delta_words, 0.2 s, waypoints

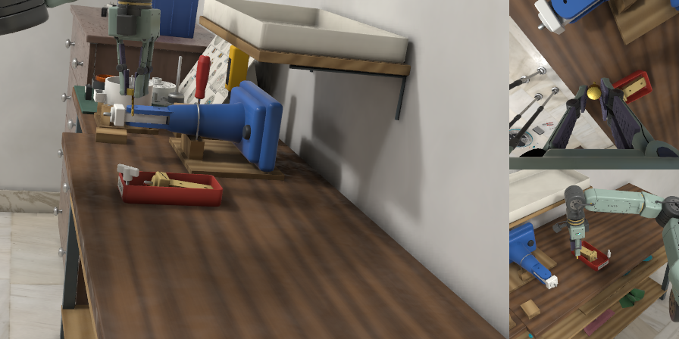R -194 295 1526, 7 100 -4, 96 -8 -26, 21. Camera 471, 4 27 96, 99 -13 0

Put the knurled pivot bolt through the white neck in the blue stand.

R up 10 away 48 ccw 7 tipleft 1 close 21
